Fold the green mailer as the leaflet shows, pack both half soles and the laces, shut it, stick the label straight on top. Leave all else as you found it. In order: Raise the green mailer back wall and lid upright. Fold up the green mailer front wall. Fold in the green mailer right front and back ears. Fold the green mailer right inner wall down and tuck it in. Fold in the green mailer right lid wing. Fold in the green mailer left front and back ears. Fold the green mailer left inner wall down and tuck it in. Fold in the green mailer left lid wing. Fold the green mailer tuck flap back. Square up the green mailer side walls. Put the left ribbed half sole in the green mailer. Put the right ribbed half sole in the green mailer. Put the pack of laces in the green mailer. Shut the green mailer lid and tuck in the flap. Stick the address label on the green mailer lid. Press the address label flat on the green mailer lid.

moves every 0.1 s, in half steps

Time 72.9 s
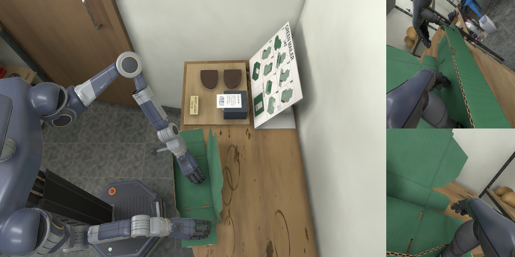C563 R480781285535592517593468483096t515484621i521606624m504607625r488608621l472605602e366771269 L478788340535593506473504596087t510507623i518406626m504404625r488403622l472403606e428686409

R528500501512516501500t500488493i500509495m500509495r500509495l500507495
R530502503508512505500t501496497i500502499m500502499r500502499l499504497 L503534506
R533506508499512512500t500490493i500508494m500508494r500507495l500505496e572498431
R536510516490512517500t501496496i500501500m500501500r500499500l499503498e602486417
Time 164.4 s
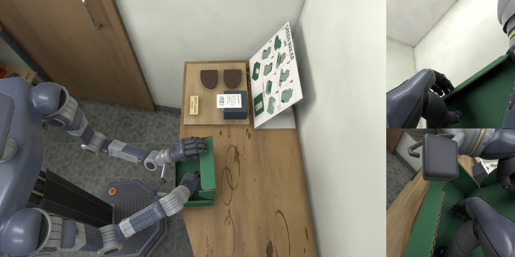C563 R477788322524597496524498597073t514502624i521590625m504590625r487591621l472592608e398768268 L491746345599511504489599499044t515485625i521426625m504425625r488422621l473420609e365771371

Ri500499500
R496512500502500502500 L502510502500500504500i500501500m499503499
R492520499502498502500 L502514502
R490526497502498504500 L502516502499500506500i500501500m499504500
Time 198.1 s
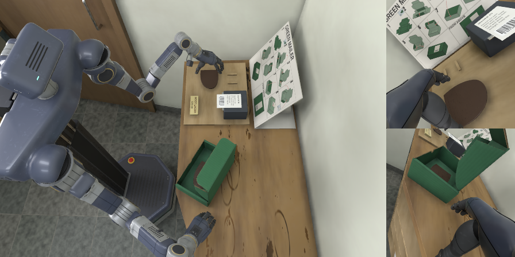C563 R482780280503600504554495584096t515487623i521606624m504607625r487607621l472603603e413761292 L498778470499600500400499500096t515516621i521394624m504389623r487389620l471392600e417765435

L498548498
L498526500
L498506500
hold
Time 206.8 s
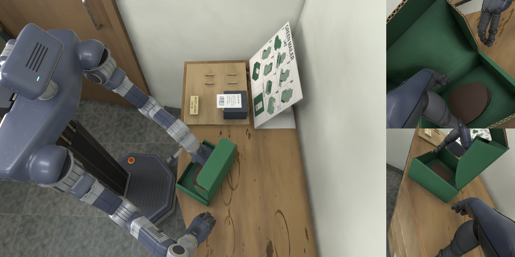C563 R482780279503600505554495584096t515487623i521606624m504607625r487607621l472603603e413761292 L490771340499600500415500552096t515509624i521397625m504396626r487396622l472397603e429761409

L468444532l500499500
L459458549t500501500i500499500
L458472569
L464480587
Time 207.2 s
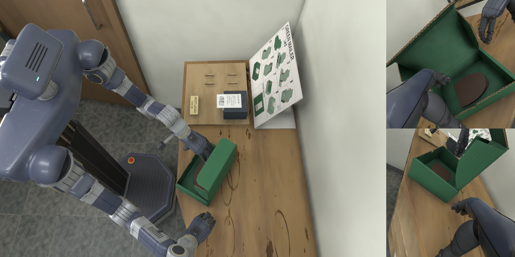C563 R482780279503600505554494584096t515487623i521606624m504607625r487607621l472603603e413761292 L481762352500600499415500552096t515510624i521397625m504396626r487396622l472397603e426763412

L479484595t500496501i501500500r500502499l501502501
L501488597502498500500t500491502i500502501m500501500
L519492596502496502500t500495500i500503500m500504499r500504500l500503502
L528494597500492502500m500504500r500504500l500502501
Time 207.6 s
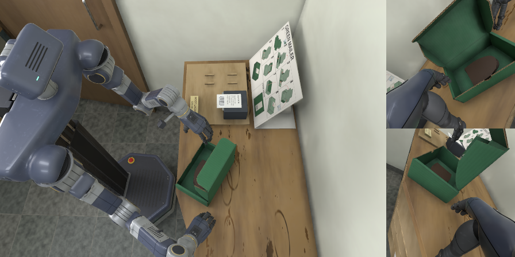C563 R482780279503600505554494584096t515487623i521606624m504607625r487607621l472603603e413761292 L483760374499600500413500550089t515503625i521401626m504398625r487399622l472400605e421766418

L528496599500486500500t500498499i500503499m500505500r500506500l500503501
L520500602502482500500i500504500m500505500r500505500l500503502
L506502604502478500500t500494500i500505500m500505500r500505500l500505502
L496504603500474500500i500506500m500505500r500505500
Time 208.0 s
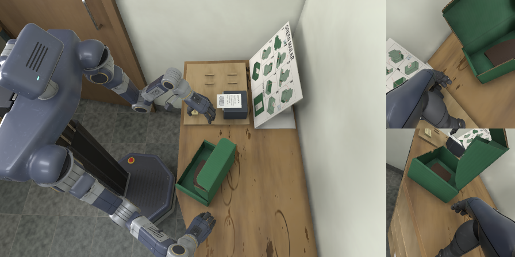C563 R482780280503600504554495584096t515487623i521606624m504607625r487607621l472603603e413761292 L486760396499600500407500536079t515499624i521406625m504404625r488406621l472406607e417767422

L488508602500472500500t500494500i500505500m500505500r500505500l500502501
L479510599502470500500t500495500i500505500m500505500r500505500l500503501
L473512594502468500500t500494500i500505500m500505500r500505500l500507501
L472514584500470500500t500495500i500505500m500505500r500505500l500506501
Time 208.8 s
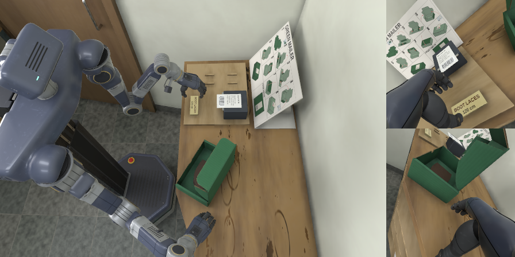C563 R482780280503600504554495584096t515487623i521606624m504607625r487607621l472603603e413761292 L478765427499600500400499503058t515488624i521416625m504414625r488415621l472414609e403771422

Lt500496500i500503500m500502500
L498498500t500502500i500499500m500502500
Li500499500
L498514498i500499500
L498542496
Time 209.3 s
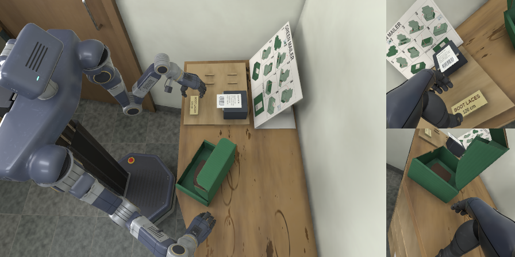C563 R482780280503600504554495584096t515487623i521606624m504607625r487607621l472603603e413761292 L478766427499600500400499503058t515489624i521416625m504416625r488415621l472414609e402771421

L498562496
L498568496
L498566498
L498556500
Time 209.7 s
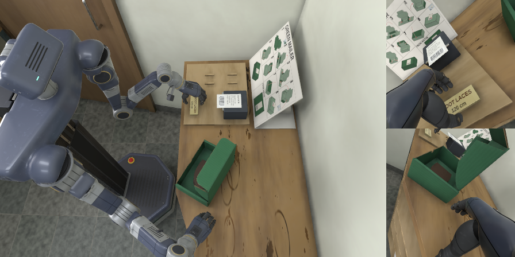C563 R482780280503600504554495584096t515487623i521606624m504607625r487607621l472603603e413761292 L478780426499600499400499503058t515490624i521416625m504416625r488415621l472414609e390771416

L498536500
L496514500
hold
L498498502
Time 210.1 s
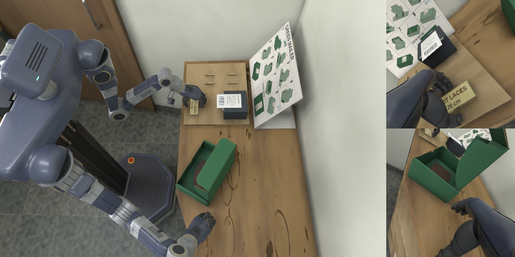C563 R482780280503600504554495584096t515487623i521606624m504607625r487607621l472603603e413761292 L478785426499600500400499503058t515490624i521416625m504416625r488415621l472414609e386771415

Lt500497500i500501500r500504500l500503500
Lt501492500i500504500m500502500
Lt500497500i500501500m500501500
Lt500492500i500505500m500503500l500501500
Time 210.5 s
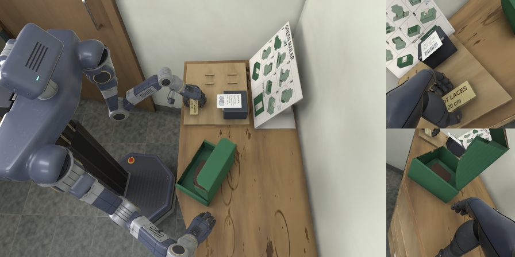C563 R482780280503600504554495584096t515487623i521606624m504607625r487607621l472603603e413761292 L478785426499600500400499503052t515485624i521418625m504417625r488419621l472417609e387771415

Lt500499500m500505500r500504500l500504500
Li500504500m500505500
Lt500498500m500501500
Lt500492499i500503499m500501499
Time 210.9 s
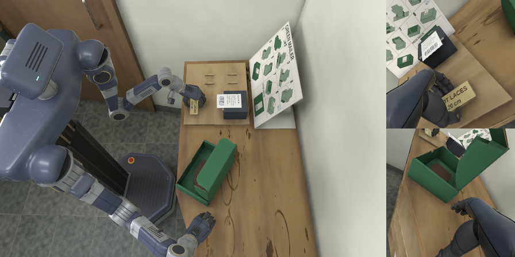C563 R482780280503600504554495584096t515487623i521606624m504607625r487607621l472603603e413761292 L478785426499600500400499503044t515482624i521423625m504421625r488423621l472420609e387771415

Lt500501500i500501500m500501500r500503500l500503500
Lt500497500i500503500m500503500
Lt501491499i500507500m500505500
Lt501484497i500509499m500506499r500501500l500501500
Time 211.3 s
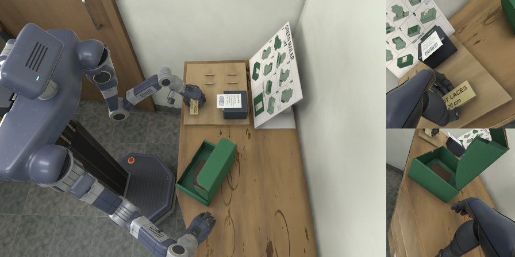C563 R482780280503600504554495584096t515487623i521606624m504607625r487607621l472603603e413761292 L478785426499600500400499503037t515477624i521426625m504425625r488425622l472423609e387771415

Lt501487497r500505500l500505500
Lt500491498m500504499r500507500l500507500
Lt500487497i500510498m500505499r500502500
Lt500485497i500510498m500505499r500502499
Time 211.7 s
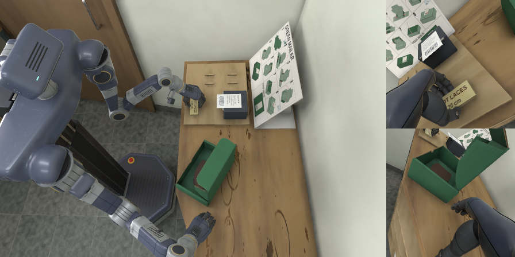C563 R482780280503600504554495584096t515487623i521606624m504607625r487607621l472603603e413761292 L478785426499600500400499503035t516477624i521427625m504427625r487427622l472430609e387771415

Li500510498r500502499
Lt500484496
L498486500r500501500
L500462500
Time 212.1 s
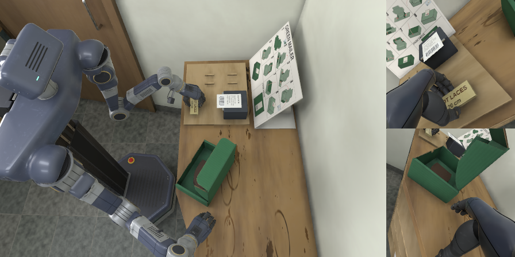C563 R482780280503600504554495584096t515487623i521606624m504607625r487607621l472603603e413761292 L478783426499600500400499503035t516477624i521427625m504427625r487427622l472430609e387771415

L500438500
L498424500
L498426502
L498440502
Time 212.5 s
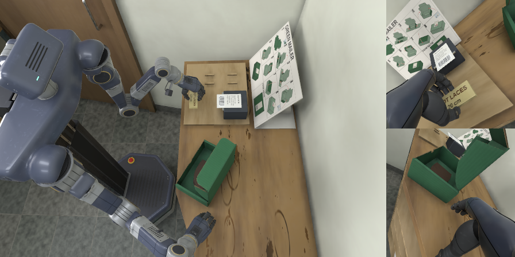C563 R482780280503600504554495584096t515487623i521606624m504607625r487607621l472603603e413761292 L478767426499600500400499503035t515477624i521427625m504427625r487427622l472430609e398771420

L498460500
hold
L498496500
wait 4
L498500500
hold
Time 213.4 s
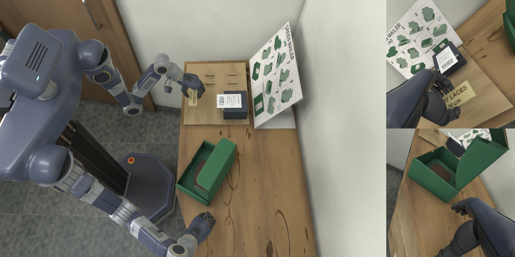C563 R482780280503600504554495584096t515487623i521606624m504607625r487607621l472603603e413761292 L478764426499600499400499503035t515477624i521427625m504427625r487427622l472430609e403771422

L498500500
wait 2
L508496479500506500500
L517492456500516500500
L526488430500524498500e534492512
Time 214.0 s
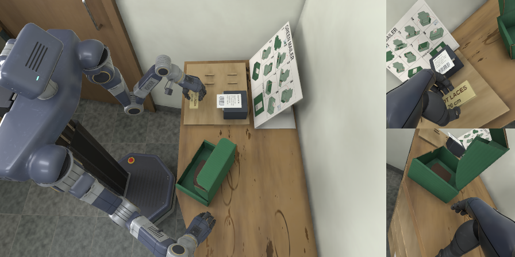C563 R482780280503600504554495584096t515487623i521606624m504607625r487607621l472603603e413761292 L480763421499600500400499509035t515477624i521427625m504427625r487427622l472430609e406770422

L530484410500528498500
L527484402500530500500
L518488397500530500500
L506492395500530500500
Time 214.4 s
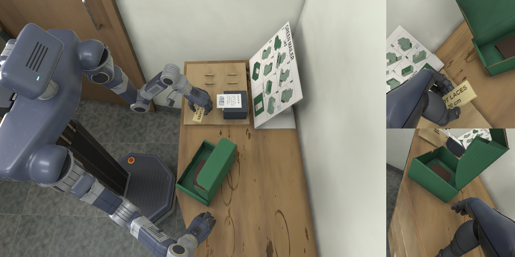C563 R482780280503600504554495584096t515487623i521606624m504607625r487607621l472603603e413761292 L486761399499600500405499531035t515477624i521427625m504427625r487427622l472430609e415768423

L496494396498528498500
L482496397498522498500
L470498401498518500500
L462502402498514500500
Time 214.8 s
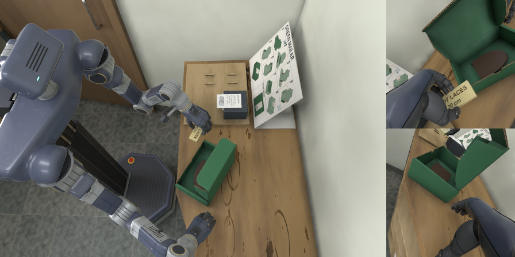C563 R482780279503600504554495584096t515487623i521606624m504607625r487607621l472603603e413761292 L483760376499600500412499548035t515477624i521427625m504427625r487427622l472430609e420766419

L460506404500510500500t500485496i499510498r501503499
L469506409500506498500
L483508411
L508512410
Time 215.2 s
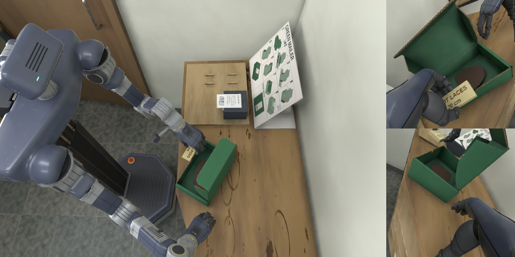C563 R482780279503600504554495584096t515487623i521606624m504607625r487607621l472603603e413761292 L477762354500600500415500552035t515477624i520427625m504427625r488427621l472430609e423765413

L526516412
L536520429r500501500
L536526449
L532538466498500500500
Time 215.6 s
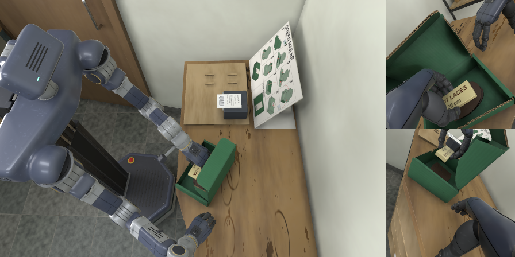C563 R482780279503600504554495584096t515487623i521606624m504607625r487607621l472603603e413761292 L484767338499600501415499552035t515477624i520427625m504427625r488427621l472430609e430761406

L526548479
L515554490
L506558499
L500554504
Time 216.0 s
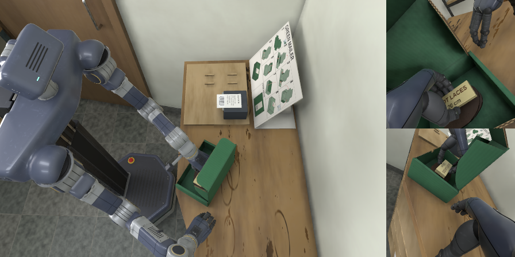C563 R482780279503600504554495584096t515487623i521606624m504607625r487607621l472603603e413761292 L488779334499600500415499552035t515477624i520427625m504427625r488427622l472430609e428762407

L500546504e486508514
L498526502
L498508502
hold
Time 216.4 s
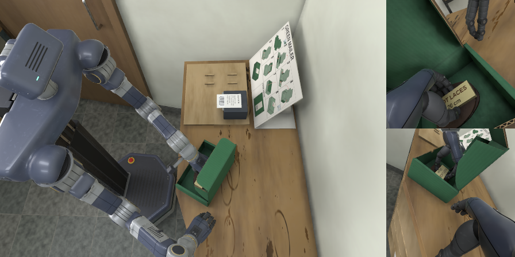C563 R482780279503600504554495584096t515487623i521606624m504607625r487607621l472603603e413761292 L489785334500600500415500552035t515477624i520427625m504427625r488427622l472430609e426763409

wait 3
Lt499489498i500507499m500503500
Lt500496500i500502500m500501500r500501500
Lt500501500i500499500m500499500r500499500l500499500
Lt500502500i500498500m500498500r500497500l500497500
Lt500503500i500497500m500496500r500496500l500496500
Lt500503500i500496500m500496500r500496500l500496500
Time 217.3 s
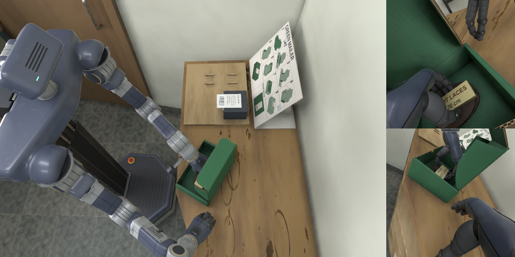C563 R482780279503600504554495584096t515487623i521606624m504607625r487607621l472603603e413761292 L489785334500600500415500552039t515480624i520426625m504425625r488424622l472428609e426763409

Lt500503500i500495500m500496500l500497500
Lt500503500m500497500
Li500496500
Lt500503500m500498500
L498500504t500506500i500494500m500495500r500497500l500495500
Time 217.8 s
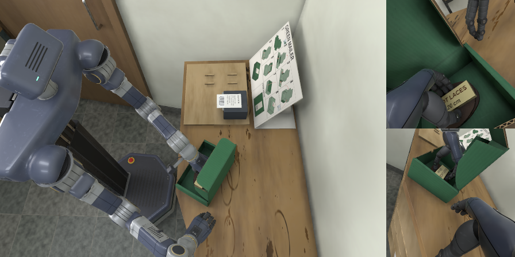C563 R482780279503600504554495584096t515487623i521606624m504607625r487607621l472603603e413761292 L489785334500600500415500552046t515483624i520422625m504421625r488422622l472425609e426763409

L496494504t500507500i500494500l500492500
L496484504i500494501m500495501
L495454505t500501501i500500501m500500501
L489426507i501503500m500502500
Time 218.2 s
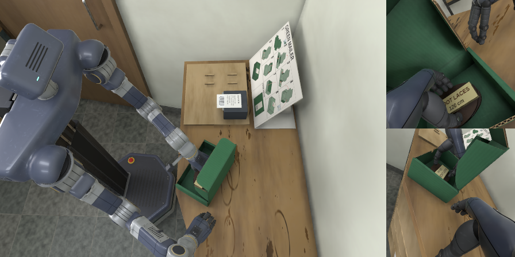C563 R482780279503600504554495584096t515487623i521606624m504607625r487607621l472603603e413761292 L488778335499600500415499552056t515488624i520417626m504417626r488419622l472417609e427762408

L480416518t500499500
L471414530t500497500i500503500m500504500r500502500l501502500
L466416540t500497500i500501500m500501500
L465416544500500500500t501491499i500504500m500502500
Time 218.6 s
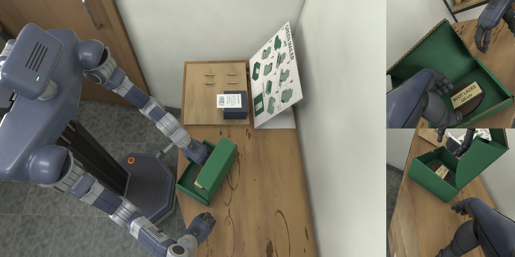C563 R482780279503600505554494584096t515487623i521606624m504607625r487607621l472603603e413761292 L482759342500600499415500552050t515485625i521420625m504420625r488421622l473419609e431760407

L474410537t500498500i500502500
L485404524500500500500t500494499i500505500m500503500r500503500l500503500
L492400515500500498500t499500500i500501500m500501500
L495400513t500494500i500503500m500501500
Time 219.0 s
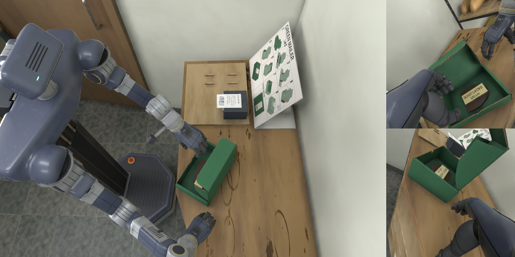C563 R482780279503600504554495584096t515487623i521606624m504607625r487607621l472603603e413761292 L479738346501600499415502552042t515480624i521424625m504422625r488423622l473421609e440753403

L499410508500502498500t500502500i500499500m500502500e568432494
L508424503t500501500i500502500m500504500r500502500l500502500e574422526
L534432494498500498500t500498500i500502500m500501500e560424517
L554438482t500500501i500502500m500502500e541434493
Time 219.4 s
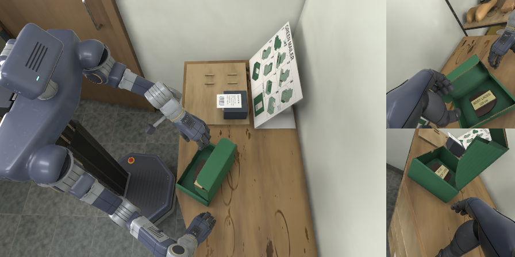C563 R482780280503600504554495584096t515487623i521606624m504607625r487607621l472603603e413761292 L484721345503600498415503552038t515479624i521426625m504425625r488425622l473423609e455736404

L561458471498500498500t500497500i500502500
L564480462498500496500t500498500i500503500m500504500r500504500l500504500
L571504457497500494500t500497499i500502500m500501500
L577522453495500493500t500491498i500504499m500502499
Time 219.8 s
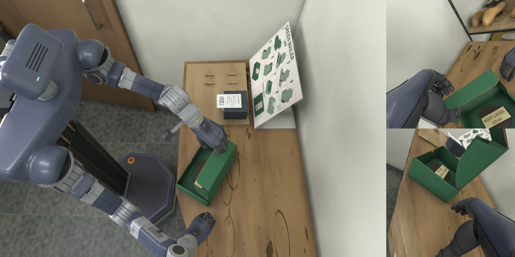C563 R482780279503600504554495584096t515487623i521606624m504607625r487607621l472603603e413761292 L500719336505600497415506553033t515476624i521429625m504427625r488429622l473427609e459728400

L573538457t500499500i500501500m500501500
L562546464497500494500t500495500i500503500m500502500
L541540475497500494500t500504501i500499501
L524530485
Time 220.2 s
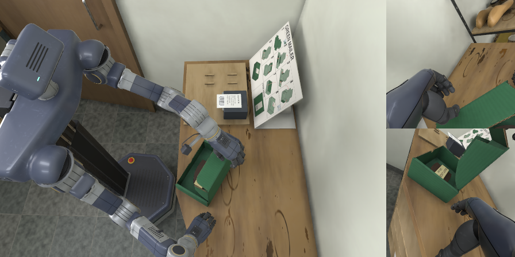C563 R482780279503600504554495584096t515487623i521606624m504607625r487607621l472603603e413761292 L512727329507600495415508552029t515474624i521430626m504429625r488429622l473427609e458728398

L509518495i500499500
hold
L498500502
hold
L498500502
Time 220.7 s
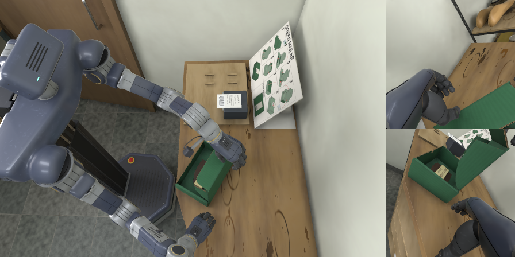C563 R482780279503600504554495584096t515487623i521606624m504607625r487607621l472603603e413761292 L513729328508600495415509552031t515476624i521430625m504429625r488429622l473427609e457729398

L495510505498500496500
L491520507
L481520512
L474514517502498502500
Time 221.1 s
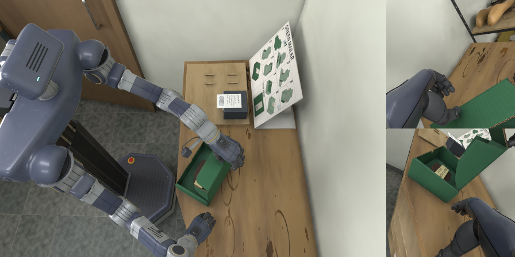C563 R482780279503600505554495584096t515487623i521606624m504607625r487607621l472603603e413761292 L512732329509599494415511552031t515476624i521430625m504429625r488429622l473427609e456733400

L470512520503498506500
L468512520503500506500
L468512522505500505500t500502501
L466514522505500507500e498510514
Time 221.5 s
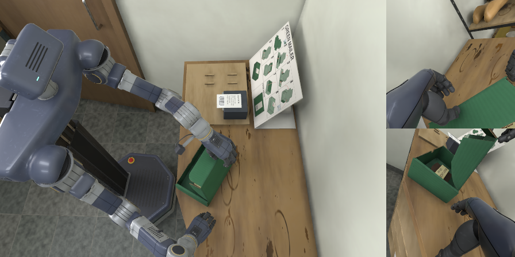C563 R482780279503600504554495584096t515487623i521606624m504607625r487607621l472603603e413761292 L505734333506600496415507552030t515475624i521430625m504429625r488429622l473427609e454736401

L464518522505500507500t500503501
L463520525505500507500
L465522524505500507500t500504500
L464524522505502507500
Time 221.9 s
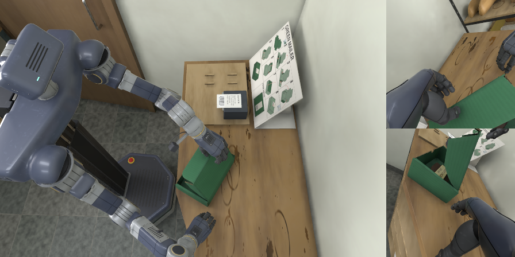C563 R482780279503600504554495584096t515487623i521606624m504607625r487607621l472603603e413761292 L497738338501600499414501552031t515476625i521430625m504429625r488429622l473427609e453740404

L466526522505502507500
L468530520505500505500
L472530517503500506500
L476526517503500506500t500499500r500502500l500503500
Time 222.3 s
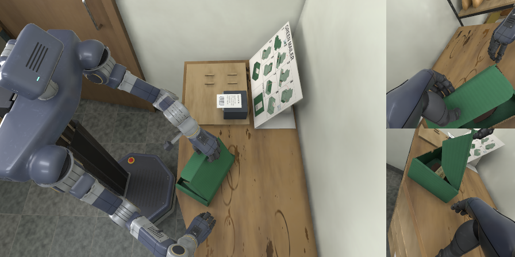C563 R482780279503600504554495584096t515487623i521606624m504607625r487607621l472603603e413761292 L491744342496600502415495552035t515479624i521429625m504429625r488429622l473427609e449745407

L483516512t501494499i500503499r500505500l500505500
Lt501491499i500504500m500501500
Li500504500m500502500
Lt500494499r500502500l500501500
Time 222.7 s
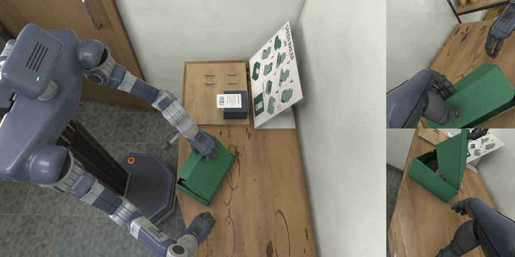C563 R482780279503600504554495584096t515487623i521606624m504607625r487607621l472603603e413761292 L489746343495600503415494552030t515476624i521431625m504430625r488433622l473432609e448746408

Li500504499m500502500l500502500
R501498506 Lt500497500i500502500
R515498522 Lt500498500m500501500
R531498543 Lt500499500i500501500
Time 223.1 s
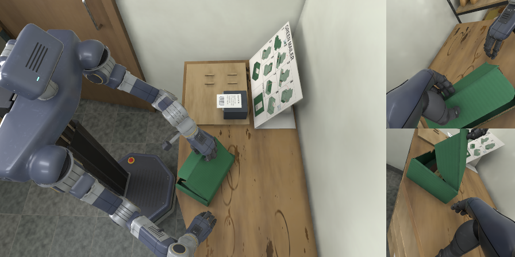C563 R484780281503600505554494584096t515487623i521606624m504607625r487607621l472603603e413761292 L489746343495600503415494552029t515475624i521432626m504431625r488434622l472434609e448746408

R546498563 Lt500499500
R554498578
R554498586 L498502502t500499500i500501500
R551498589 L496506502t500501500i500499500m500499500r500499500l500499500
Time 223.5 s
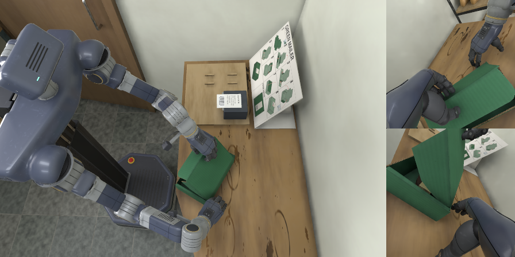C563 R495780297503600504554495584096t515487623i521606624m504607625r487607621l472603603e418760297 L489746343495600503415494552030t515476624i521432626m504431625r488434622l472434609e448746408

R549498587500502500500 L493512505t500502500i500497500m500497500r500497500l500497500
R544498583 L493518507t500499500i500499500m500499500r500499500l500499500
R534498568 L493520505t500501500i500498500m500498500r500498500l500499500
R524498554 L493522505t500504500i500496500m500496500r500496500l500496500
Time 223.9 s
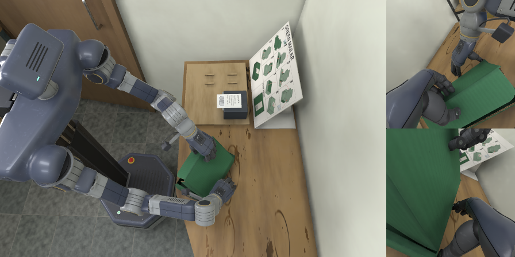C563 R505780315502600504554495584096t515487623i521606624m504607625r487607621l472603603e423757302 L487749344495600503415494552034t515478625i521430626m504429625r488433622l472432609e446749409

R517498540 L493524505500500498500t500512499i500485499m500490500r500489500l500486500
R512498531 L495524505498500496500t500505500i500494500m500496500r500493500l500491500
R507498523 L494524503495500495500t500511499i500491500m500491500r500489500l501490500
R504500516 L496526502495500495500t500506500i500498500m500495500r500493500l500495500
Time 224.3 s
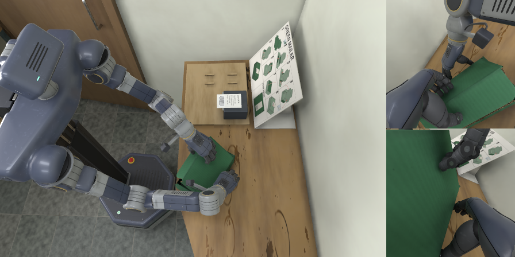C563 R508780322502600504554495584096t515487623i521606624m504607625r487607621l472603603e425756304 L487754345497600502415496552053t515489624i521420625m504421625r488422622l472420609e442753411

L500530500495500489500t500513499i500491500m500489500r500488500l501491500
L504532498492500483500t500510500m500493500
L502534498488500481500
L500534500488500481500l500497499
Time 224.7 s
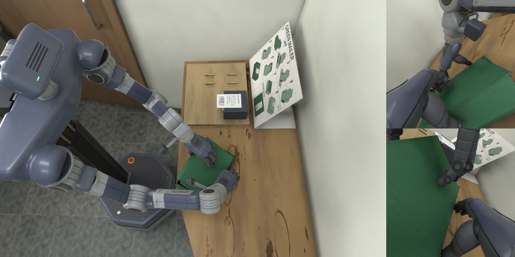C563 R509780323503600504554495584096t515487623i521605624m504607625r487607621l472603603e425756304 L487761344507600496415508552077t515503624i521411626m504411625r488411622l473411609e433760415

L496534502493500489500t500498500
Ri501501500 L494530503497500494500t500496500l499498499
L498518502t500494500
Lt500495501i500501500m500501500r500502500l500501500
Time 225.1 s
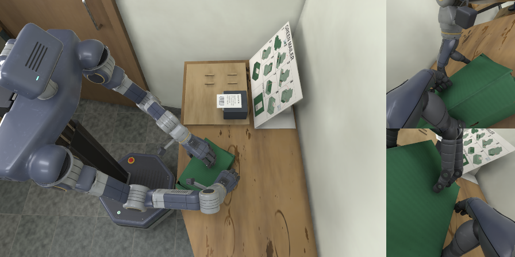C563 R509780323503600504555495584096t515487623i520606624m504607625r487607621l472603603e425756304 L487766344513599492416515552078t515503624i521410625m504410625r488411622l473411609e426764417

L500510500t500490501i500505500m500504500r500505500l500503500
hold
L500508500i500504500
L496498502498500498500
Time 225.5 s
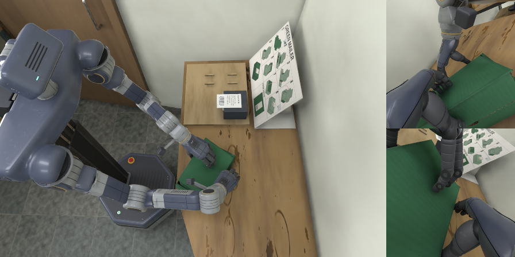C563 R509780323503600504555495584096t515487623i521606624m504607625r487607621l472603603e425756304 L487766344513599492416515552076t515502624i521412625m504410625r488415622l474417611e426764417

L493488505498500496500
L493482505498500496500t500491501i500505500m500505500r500502500l499498498
Ri501501500 L494484503498498496500i500505500r500503500l499499498
L502494500t500494500i500505500m500503500r500504500l499501498
